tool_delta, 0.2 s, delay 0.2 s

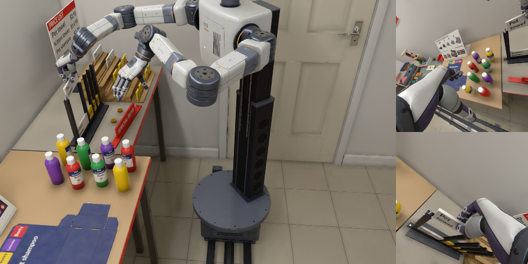R -574 768 1386, -4 99 10, -99 -5 10, 2, tips 15 37 124, 23 54 126, 7 54 125, -10 40 60, -21 38 55. L -266 707 1180, 0 100 0, 86 0 52, 96, tips 15 12 123, 21 -106 124, 4 -106 125, -13 -107 122, -28 -104 102. Base. Camera 1855, -1 61 79, 100 2 0

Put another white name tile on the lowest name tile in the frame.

R505500506499504500498t503522491i497487495m499490495r500500500l501500500 L500500500 B500500500
